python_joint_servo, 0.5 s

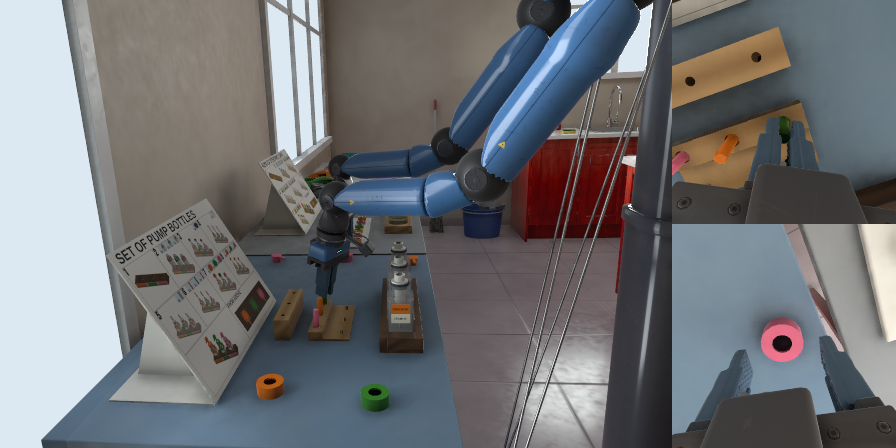R joints 20 29 56 0 -85 -5, 572 -393 59, 1 0 -100, -26 -97 0, 66. L joints -25 27 57 1 -73 -4, 583 -28 55, 18 -11 -98, -50 -87 0, 11. Torso joints 831. Base. Camera 416 1052 499, 12 -96 -26, -99 -11 -5
right.servo_j([0.346, 0.506, 0.983, 0.002, -1.484, -0.088])
right.gripper.move(0.066)
left.servo_j([-0.444, 0.477, 1.003, 0.019, -1.271, -0.078])
left.gripper.move(0.011)
torso.move(0.831)
base.move(0.000, 0.000, 0.000)

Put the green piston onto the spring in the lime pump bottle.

right.servo_j([0.347, 0.504, 0.988, 0.002, -1.486, -0.088])
left.servo_j([-0.446, 0.458, 1.100, 0.018, -1.348, -0.074])
left.gripper.move(0.000)
